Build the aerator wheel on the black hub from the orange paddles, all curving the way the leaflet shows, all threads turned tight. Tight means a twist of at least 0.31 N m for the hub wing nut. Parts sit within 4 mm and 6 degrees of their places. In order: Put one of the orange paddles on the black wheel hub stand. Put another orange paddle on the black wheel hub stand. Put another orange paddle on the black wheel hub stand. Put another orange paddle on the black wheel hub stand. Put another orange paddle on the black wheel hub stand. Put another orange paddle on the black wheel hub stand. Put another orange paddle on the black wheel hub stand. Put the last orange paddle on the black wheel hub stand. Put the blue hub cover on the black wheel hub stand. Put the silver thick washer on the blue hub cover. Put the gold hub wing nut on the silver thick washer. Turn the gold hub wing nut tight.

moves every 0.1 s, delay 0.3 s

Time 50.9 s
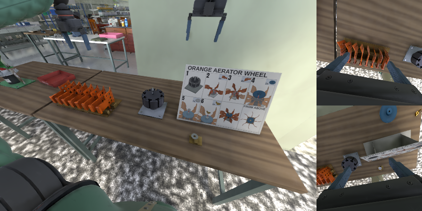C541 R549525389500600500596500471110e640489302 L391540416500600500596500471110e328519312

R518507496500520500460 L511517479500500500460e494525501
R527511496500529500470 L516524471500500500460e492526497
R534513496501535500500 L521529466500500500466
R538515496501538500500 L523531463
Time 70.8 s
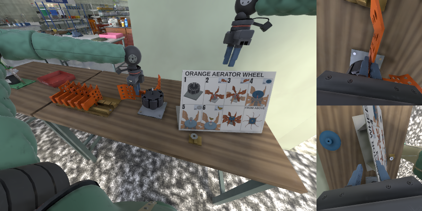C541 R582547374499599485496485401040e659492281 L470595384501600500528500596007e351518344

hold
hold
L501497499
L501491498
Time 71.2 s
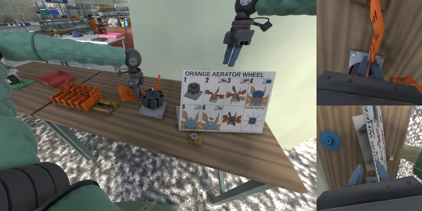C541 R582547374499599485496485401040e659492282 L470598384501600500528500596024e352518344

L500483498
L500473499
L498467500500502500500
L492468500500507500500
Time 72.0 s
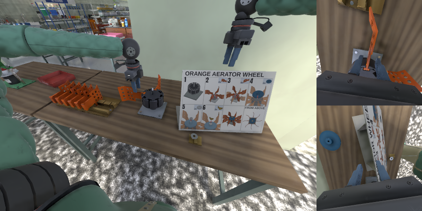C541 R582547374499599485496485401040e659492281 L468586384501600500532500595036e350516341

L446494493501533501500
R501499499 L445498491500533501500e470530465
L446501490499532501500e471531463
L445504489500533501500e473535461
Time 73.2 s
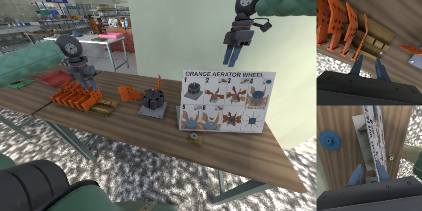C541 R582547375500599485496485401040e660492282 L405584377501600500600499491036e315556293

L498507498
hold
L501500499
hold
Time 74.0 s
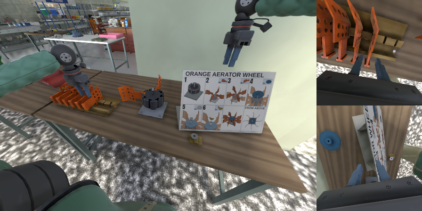C541 R582547375499599485496485401040e660492282 L396591376500600499596500473036e312562286

L501521498
L501522499e502502503
L501519499
L500513499
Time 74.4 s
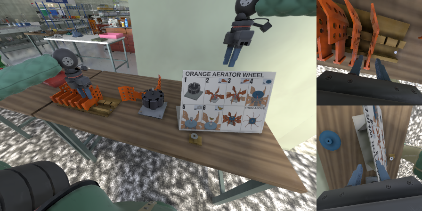C541 R582547375499599485496485401040e660492282 L396596376500600500596500472036e312563285

L500508499500500500464
hold
L501499499
hold
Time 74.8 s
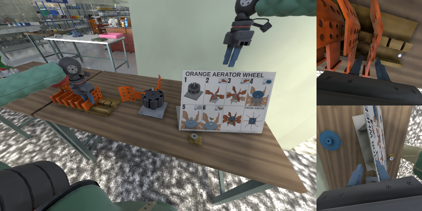C541 R582547375499599485496485401040e660492282 L396604376500600500596500472036e312565283

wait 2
L500497499
L500492499
L501485499
L501474499
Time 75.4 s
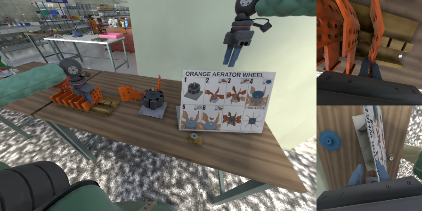C541 R582547375499599485496485401040e660492282 L397605376500600500596500472007e312565283

L501467498
L503470497500503500500
L506478494500508500500
L512484490500517500500
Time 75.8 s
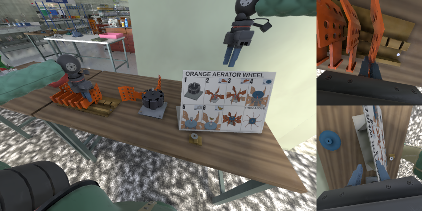C541 R582547375500599485496485401040e660492282 L397599376500600500596500472007e312564284

L518488485500526500500
L525490482500534500500
L530492480500538500500
L532493481500540500500
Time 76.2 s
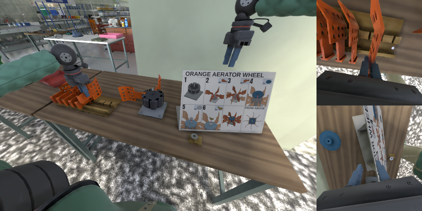C541 R582547375499599485496485401040e660492282 L399590374500600500592500460007e313562286

L534493484500540500500
L536493485500541499500
L538493487500540499500
L539493490500540500500
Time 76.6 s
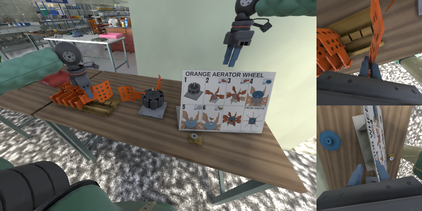C541 R582547375499599485496485401040e660492282 L410587367500600500559500419007e314558290

L541493492500540500500e517468536
L544493493500540499500
L547491493500542499500
L548491494500542500500
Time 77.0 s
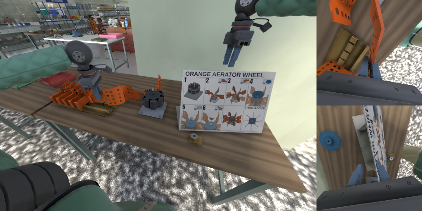C541 R582547375500599485496485401040e659492282 L426585361500600500502500400007e318549301

L546492496500541500500e530464542
L546492496500540499500e534466541
L546491496500540499500e536469540
L546492496500540499500e539473540
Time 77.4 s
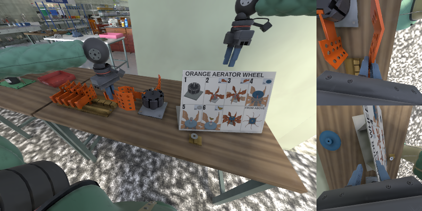C541 R582547375499599485496485401040e659492282 L445582359499600500445499416007e327535317

L546492496500540500500e542475540
L543494495500537500500e539480536
L538496495500534499500e535485530
L531497496500528499500
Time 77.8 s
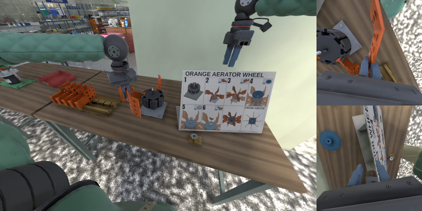C541 R582547374500599485496485401040e659492282 L464580358499600500408499461007e341521333

L523498496500521499500
L518501497500516500500
L513504497500511500500
L508506498500506500500
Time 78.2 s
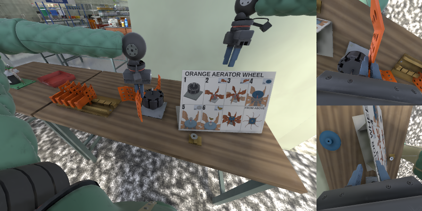C541 R581547374499599485496485401040e659492282 L479578356499600500400499510007e355513345

L503506498500503500500
L500505499
L500504499
L500503499e504501503
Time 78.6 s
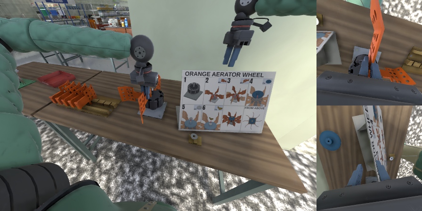C541 R581547374499599485496485401040e659492282 L485580355500600500404500527007e360513350

L500502498e503500502
L501500498
L501499499
hold
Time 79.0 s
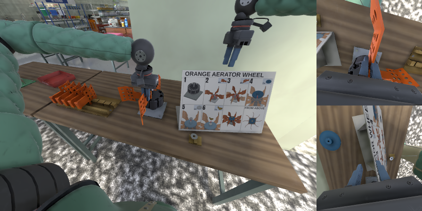C541 R581547374499599485496485401040e659492281 L485583355499600500404499528007e361514350

L500499499
hold
hold
L500500499500499499500
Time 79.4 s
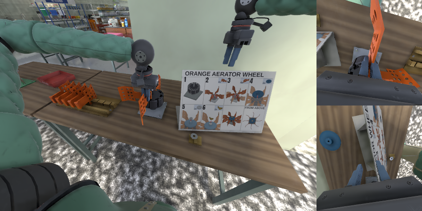C541 R581547374499599485496485401040e659492281 L485583355500600500404500528007e361513350

L500502499
L500504498
L500504499
L501505499
L501505499
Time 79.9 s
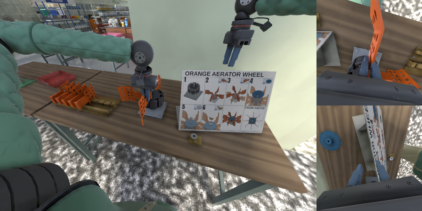C541 R581547374499599485496485401040e659492282 L485584355501600500404500528007e360514350

L500504498
hold
hold
hold
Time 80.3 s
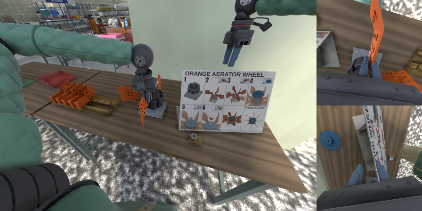C541 R581547374499599485496485401040e659492282 L485587355501600500404500528007e360516351

L500502498
L500507498
L500513498
L501517498e506506507
L501516498
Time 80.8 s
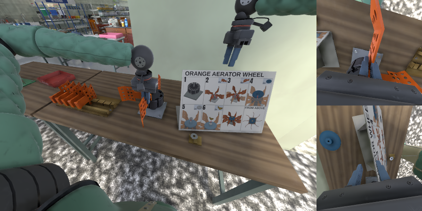C541 R581547374499599485496485401040e659492281 L485588355501600501404500528007e360516351

L500511498
L500507499
L500505498500500500529
L500503498
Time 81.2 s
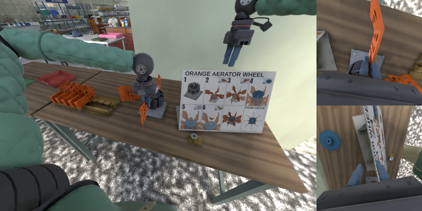C541 R581547374499599485496485401040e659492281 L485595355500600500404500528007e361518352

hold
hold
L501497499
L501491499
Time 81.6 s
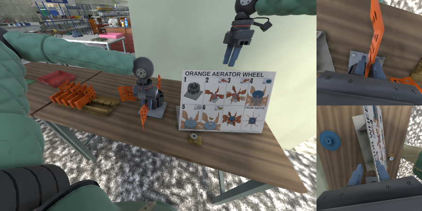C541 R581547374499599485496485401040e659492282 L485598355501600500404500528033e361520353

L501485499
L500478499
L498475499500498500500e499490496
L492478501500493500500
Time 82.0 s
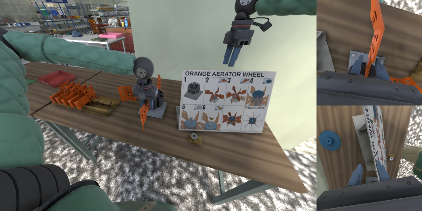C541 R581547374499599485496485401040e659492281 L485597355500600500404500528036e361520353

L485485504500486500500
L473491507500475500500
L464494509500466500500e469512475
L458498510500462500500e466515471
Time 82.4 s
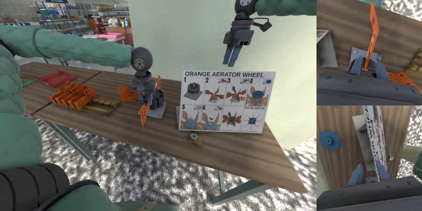C541 R581547374499599485496485401040e659492282 L484588356501600500403501523036e359516350

L455499510500460500500e466517468
L454500510500458501500
L456501509500460501500
L454502509500459501500
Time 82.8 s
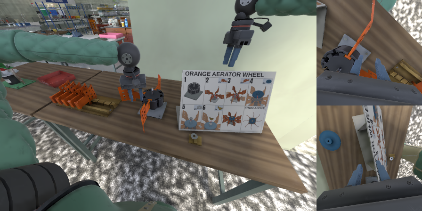C541 R581547374499599485496485401040e659492281 L472586359501600500401501486036e346521339

L454501509500459500500
L454500509500459500500
L455499508500459501500
L454498509500458501500
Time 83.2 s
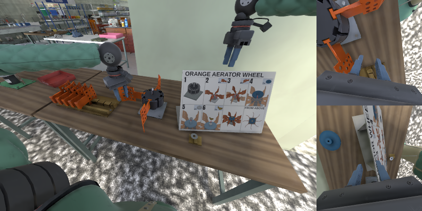C541 R582547374499599485496485401040e659492282 L453587364501600500426501432036e331532323

L454497509500459501500
L454497509500459501500
L455496509500459501500
L454496509500459500500
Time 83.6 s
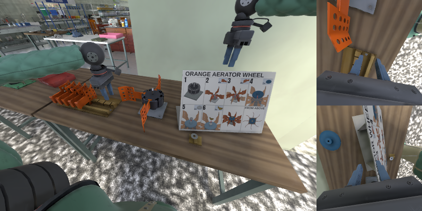C541 R582547374499599485496485401040e659492282 L431588369501600500486500401036e321544308

L454496509500459500500
Re497502506 L454497509500459501500e494519480
L455497510500459501500e496519484
L457499509501461501500
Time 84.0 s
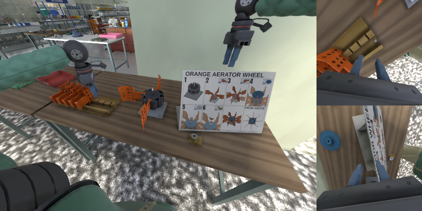C541 R582547375499599485496485401040e659492282 L411587373501600500545500411036e315554295

L463503506500467501500
L476506504500477501500
L485508502500486501500
L494508500501494501500
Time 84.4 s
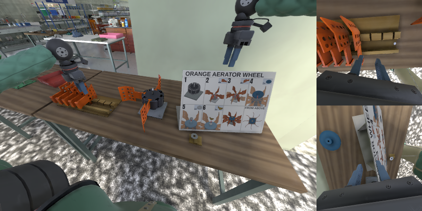C541 R582547375499599485496485401040e660492282 L392586378500600500587500451036e312563285

L499505499501498500500
L501502499500500500500
hold
hold
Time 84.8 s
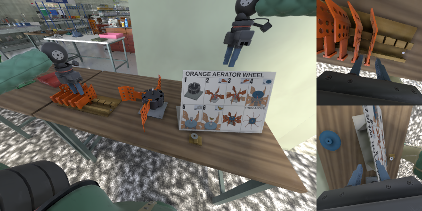C541 R582547375499599485496485401040e660492282 L385590379499600500596501472036e312565281

hold
L501502499
L501508499500501499500
L501516498
L500521498
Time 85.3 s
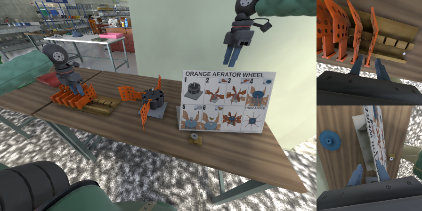C541 R582547375499599485496485401040e660492282 L385591379500600500596500473036e312565281

L500521499e501503501
L501519499
L501513499
L500508498
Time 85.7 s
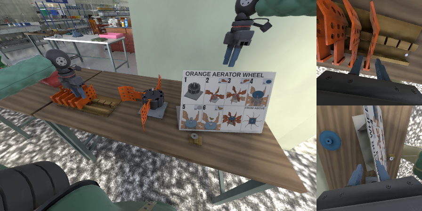C541 R582547375499599485496485401040e660492282 L385598379500600500596500472036e311566279

L501502499
hold
hold
L500498499500500500464
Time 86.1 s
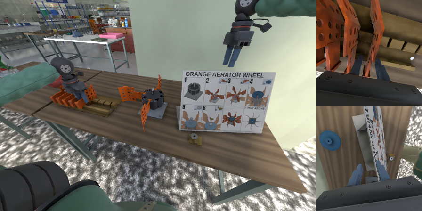C541 R582547375499599485496485401040e660492282 L385605379500600500596500472036e311568278

hold
hold
hold
hold
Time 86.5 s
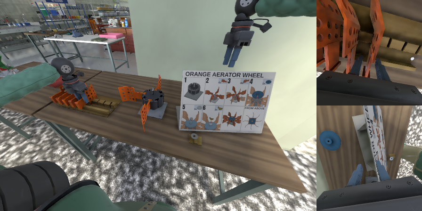C541 R582547375499599485496485401040e660492282 L385605379500600500596499472036e311568278

hold
L501497499
L501492499
L501484499
L501472499
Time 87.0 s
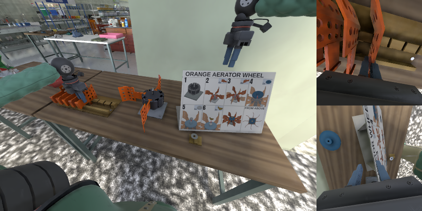C541 R582547375499599485496485401040e660492282 L385605379500600500596499472007e311568278

L501462498
L507459498500502500500
L514461497500504500500
L526462496500508501500
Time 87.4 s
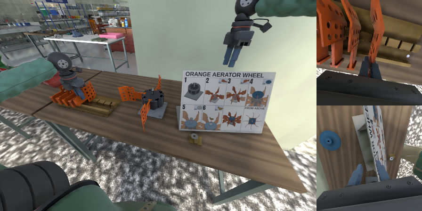C541 R582547375499599485496485401040e660492282 L385597379501600500596499472007e311567279

L536463495500512500500
L543466495500513500500
L547468496500514500500
L550472496500515500500
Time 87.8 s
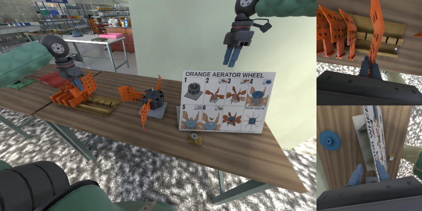C541 R582547375500599485496485401040e660492282 L393581378500600500593500463007e313561286

L551475496500516499500
L551478496500515499500e518464536
L552479496500515500500e521460537
L553482497501515500500e526459538
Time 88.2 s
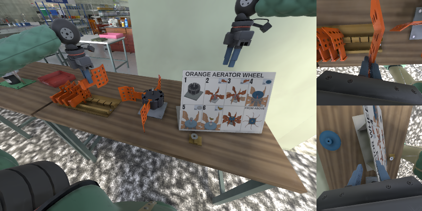C541 R582547375499599485496485401040e660492282 L412569377500600500583500445007e317549300

L555486497500516499500e528462538
L555488498500516499500e530465538
L556490498500516499500e534465539
L556494498500516500500e537467539
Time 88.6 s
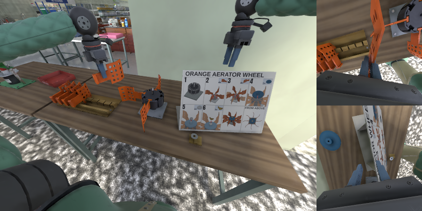C541 R582547374499599485496485401040e659492282 L434562376499600500569500427007e325533314

L555496498501517500500e539472538
L555499498501518499500e541476537
L555502498500518499500e543479537
L554506499500518499500e546483537
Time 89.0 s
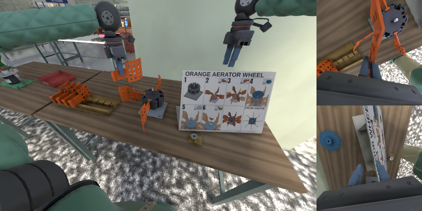C541 R582547374500599485496485401040e659492282 L458559375499600499549500413007e339518329

L554510498500518499500e547486536
L553514497500519500500e547491535
L551518497500519500500e548495534
L548522496501520499500e546501532
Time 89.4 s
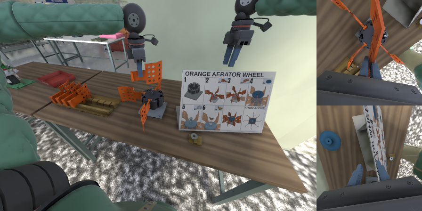C541 R582547374500599485496485401040e659492282 L481561375500600500524500403007e356508344

L542524495501519499500e541505528
L534523494500516499500e535508524
L525519495500513499500e528510519
L517515496500510500500e520510515
